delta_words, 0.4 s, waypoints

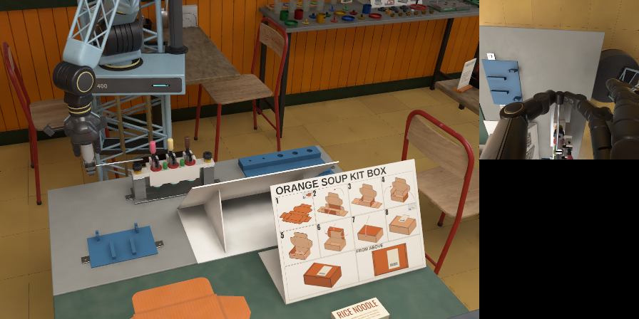R -411 835 1210, 2 100 -1, -33 2 94, 8, tips 0 -16 174, 30 95 176, 0 15 177, -30 95 176. Base. Camera 1786, 2 55 83, 100 -3 0

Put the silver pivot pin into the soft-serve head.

R left 6 down 30 away 39 tipaway 1 close 8t500520491i500500500m500468483r500499500 B500500500
